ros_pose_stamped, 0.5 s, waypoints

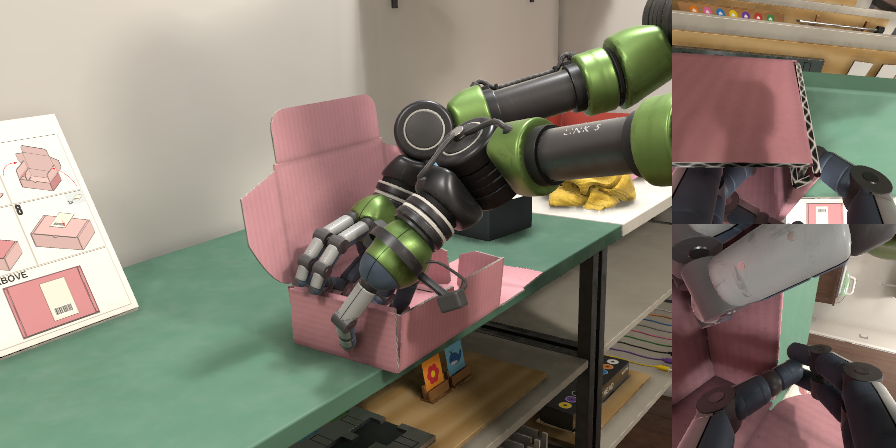R 553 157 898, 27 88 -40, -10 44 89, 0, tips 0 6 137, 12 11 147, -12 11 147. L 498 166 849, 50 -2 -86, 17 98 7, 6, tips 0 11 143, 12 -12 146, -12 -11 146. Base. Camera 113 851 1189, 49 -83 -26, -87 -49 -6
right_pose: {position: {x: 0.5526, y: 0.1575, z: 0.8978}, orientation: {x: 0.031, y: 0.836, z: 0.529, w: 0.144}}
right_gripper: {position: 0.0000}
right_thumb: {thumb_x: 0.0000, thumb_y: 0.0062, thumb_z: 0.1373}
right_index: {index_x: 0.0115, index_y: 0.0113, index_z: 0.1471}
right_middle: {middle_x: -0.0115, middle_y: 0.0115, middle_z: 0.1471}
left_pose: {position: {x: 0.4984, y: 0.1658, z: 0.8495}, orientation: {x: 0.092, y: 0.961, z: 0.013, w: 0.261}}
left_gripper: {position: 0.0058}
left_thumb: {thumb_x: 0.0000, thumb_y: 0.0114, thumb_z: 0.1432}
left_index: {index_x: 0.0115, index_y: -0.0122, index_z: 0.1458}
left_middle: {middle_x: -0.0115, middle_y: -0.0109, middle_z: 0.1456}
base: {forward: 0.0000, left: 0.0000, turn_left: 0.000}

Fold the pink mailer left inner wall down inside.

right_pose: {position: {x: 0.5464, y: 0.1562, z: 0.8918}, orientation: {x: 0.038, y: 0.841, z: 0.522, w: 0.138}}
right_gripper: {position: 0.0356}
right_thumb: {thumb_x: 0.0000, thumb_y: -0.0437, thumb_z: 0.1507}
right_index: {index_x: 0.0115, index_y: 0.0103, index_z: 0.1472}
right_middle: {middle_x: -0.0115, middle_y: 0.0108, middle_z: 0.1461}
left_pose: {position: {x: 0.4989, y: 0.1661, z: 0.8476}, orientation: {x: 0.092, y: 0.961, z: 0.010, w: 0.260}}
left_gripper: {position: 0.0000}
left_thumb: {thumb_x: 0.0000, thumb_y: -0.0056, thumb_z: 0.1348}
left_index: {index_x: 0.0115, index_y: 0.0042, index_z: 0.1384}
left_middle: {middle_x: -0.0115, middle_y: 0.0060, middle_z: 0.1372}
base: {forward: -0.0003, left: -0.0009, turn_left: 0.000}
